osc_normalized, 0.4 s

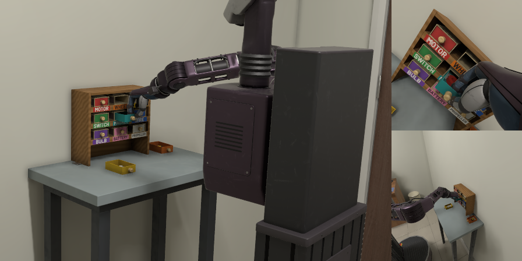R 598 -210 991, 31 4 -95, 95 3 31, 0, tips 11 33 104, 20 43 105, 5 42 104, -8 36 47, -18 35 43. Base. Camera -572 975 1297, 61 -77 -20, -78 -63 5

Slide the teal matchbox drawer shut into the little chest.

[-0.011, -0.008, 0.044, -0.016, -0.005, 0.083, 0.87, -0.003, -0.108, 0.032, 0.013, 0.083, 0.024, 0.003, 0.065, 0.024, 0.000, 0.000, 0.000, 0.000, 0.000, 0.000, 0.000, 0.000, 0.000]
